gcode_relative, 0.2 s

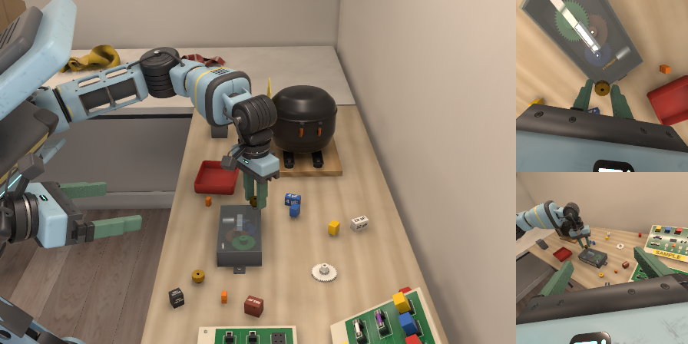R 443 -110 280, 66 69 -29, 73 -69 3, 110. L 602 241 65, 0 0 -100, -72 69 0, 33. Base. Camera 761 -724 742, -13 84 -53, 99 15 -1

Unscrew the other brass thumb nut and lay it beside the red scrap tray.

T2 G91 G1 X-0.2 Y0.6 Z-0.4 A-0.1 B-0.1 C-22.6 S33.3
